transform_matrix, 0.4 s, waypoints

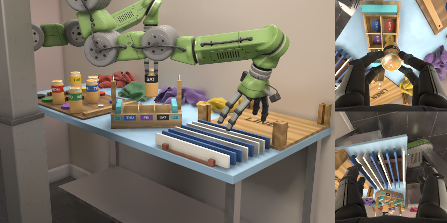R 289 -607 156, 11 33 -94, -95 31 0, 126, tips 18 -74 147, 18 74 147, -18 74 147, -18 -74 147. L 533 -87 212, 1 0 -100, 81 59 1, 31, tips 19 23 146, 18 -24 147, -18 -23 147, -18 25 147. Base. Camera -864 -1131 532, 79 55 -27, 57 -82 0
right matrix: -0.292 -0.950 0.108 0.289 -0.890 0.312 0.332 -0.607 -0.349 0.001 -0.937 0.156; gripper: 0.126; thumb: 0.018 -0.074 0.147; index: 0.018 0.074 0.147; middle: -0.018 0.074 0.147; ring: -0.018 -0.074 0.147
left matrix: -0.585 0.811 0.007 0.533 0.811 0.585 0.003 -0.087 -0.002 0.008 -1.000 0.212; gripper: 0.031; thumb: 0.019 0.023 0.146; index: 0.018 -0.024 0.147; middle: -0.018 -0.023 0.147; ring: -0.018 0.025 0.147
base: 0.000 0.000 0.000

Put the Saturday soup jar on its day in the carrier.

right matrix: -0.292 -0.950 0.107 0.289 -0.890 0.311 0.332 -0.607 -0.349 0.001 -0.937 0.156
left matrix: -0.595 0.804 0.006 0.503 0.804 0.595 0.004 -0.157 0.000 0.007 -1.000 0.199; gripper: 0.017; thumb: 0.018 -0.005 0.133; index: 0.018 0.018 0.124; middle: -0.018 0.019 0.124; ring: -0.018 -0.017 0.125
base: 0.000 0.001 0.000
